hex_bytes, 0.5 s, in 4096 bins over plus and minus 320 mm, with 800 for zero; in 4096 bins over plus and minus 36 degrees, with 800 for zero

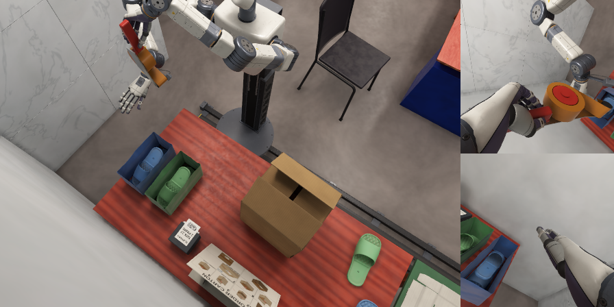R -427 1313 825, -18 95 -25, -56 -31 -77, 29, tips 56 104 74, 27 143 97, 5 153 102, -18 145 97, -40 123 85. L -346 925 846, -32 79 -52, 68 -19 -71, 16, tips 15 -29 124, 20 -60 125, 4 -60 125, -12 -59 122, -27 -58 109. Base. Camera 1718, -1 92 40, 100 1 0

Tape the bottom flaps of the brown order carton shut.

800800800800800800B0F800800800800800800800800800800800800800800800800800800800800800FD28008008008008008008008008008008008008008008007EDBEA7BA
